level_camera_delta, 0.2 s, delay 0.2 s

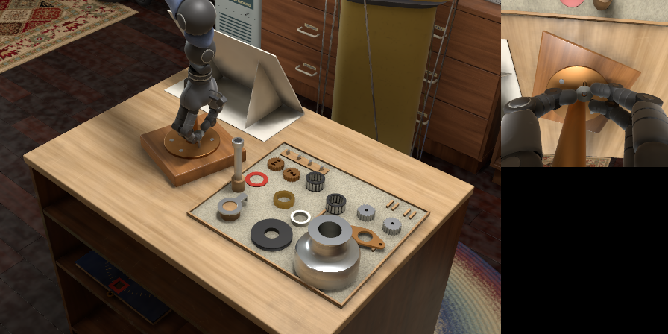R -136 1077 1502, -6 100 5, -64 0 -77, 18, tips 0 -22 159, 15 18 160, -15 18 160. Base. Camera 1175, 0 62 78, 100 0 0

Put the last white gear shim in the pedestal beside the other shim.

R500504500500500500485t500504498i500497499m500497499
